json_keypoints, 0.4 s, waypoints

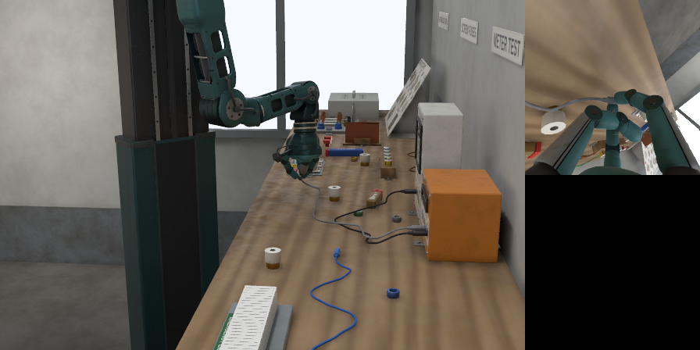R -13 348 907, -45 22 -86, -78 37 50, 19, tips 0 30 106, 10 6 149, -11 6 149. Base. Camera 1477 -752 1398, -81 53 -25, 55 83 -2
{"arm": {"points": [41.6, 321.5, 1011.1, 2.5, 340.2, 897.4, -28.3, 354.8, 917.3], "thumb": [0.0, 29.7, 106.0], "index": [10.4, 6.0, 149.4], "middle": [-10.7, 6.2, 149.4]}, "base": [0.0, 0.0, 0.000]}

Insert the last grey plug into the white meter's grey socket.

{"arm": {"points": [90.8, 274.1, 1038.4, 62.7, 323.3, 931.0, 42.2, 344.4, 952.1], "thumb": [0.0, 29.7, 106.7], "index": [-8.6, -5.0, 135.5], "middle": [8.2, -4.8, 135.4]}, "base": [0.3, 0.0, 0.000]}
